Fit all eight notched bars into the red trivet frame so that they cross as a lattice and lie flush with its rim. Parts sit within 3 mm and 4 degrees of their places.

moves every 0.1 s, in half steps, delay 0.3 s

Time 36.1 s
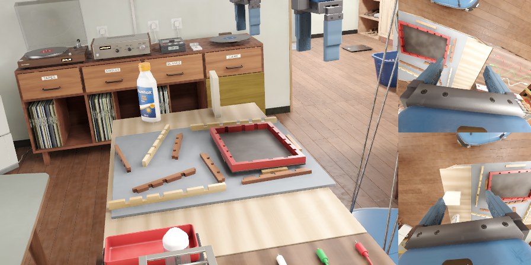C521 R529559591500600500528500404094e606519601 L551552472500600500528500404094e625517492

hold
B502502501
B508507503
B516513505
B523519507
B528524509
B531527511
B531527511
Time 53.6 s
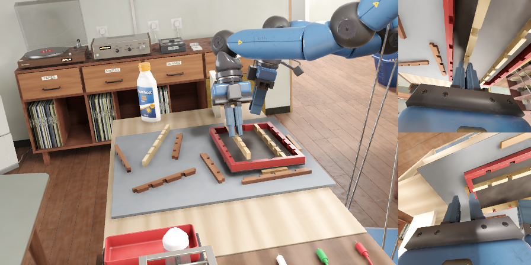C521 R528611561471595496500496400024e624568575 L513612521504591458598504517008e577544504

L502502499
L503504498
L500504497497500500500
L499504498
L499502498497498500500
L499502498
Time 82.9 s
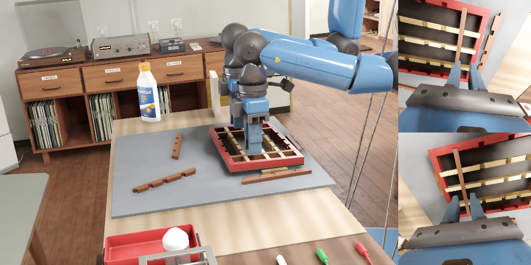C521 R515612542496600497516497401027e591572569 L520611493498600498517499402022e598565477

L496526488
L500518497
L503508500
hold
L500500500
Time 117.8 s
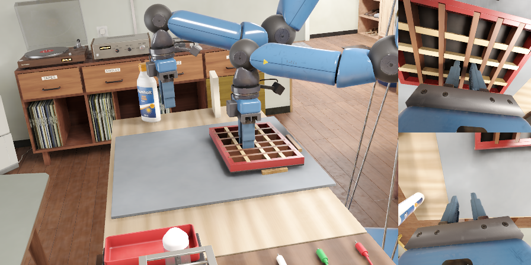C521 R469598555500600500529500404030e546557565 L519618517496600497517497401025e594561487

L510408460507502520500
L511412457507500520500
L509420461506500518500
L507440472502500513500
L502464483502500509500
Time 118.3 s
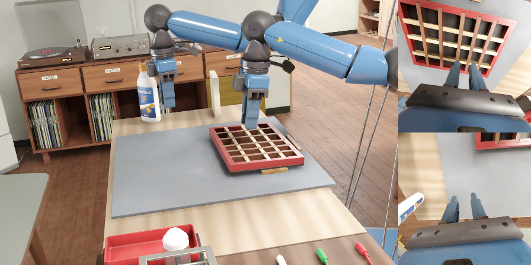C521 R469598555500600500529500404030e546557564 L521596510482598502516505401038e602566481

L501484492
hold
hold
hold
hold
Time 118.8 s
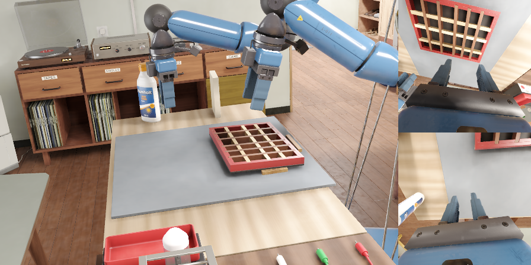C521 R469598555500600500529500404030e546557565 L522585504473596504515509401060e604567479

hold
hold
hold
hold
hold
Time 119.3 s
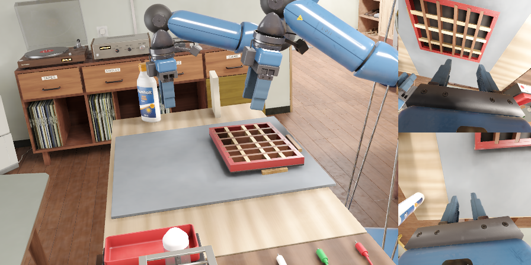C521 R469598555500600500529500404030e546557565 L522585504473596504515508401060e604567479

hold
hold
hold
hold
hold
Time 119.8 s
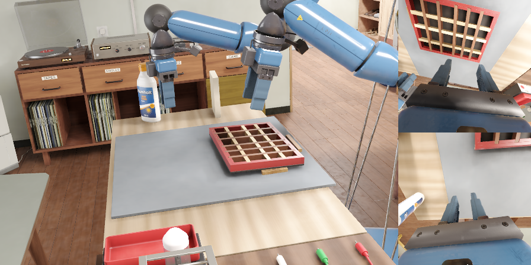C521 R469598555500600500529500404030e546557565 L522585504473596504515508401060e604567479

done
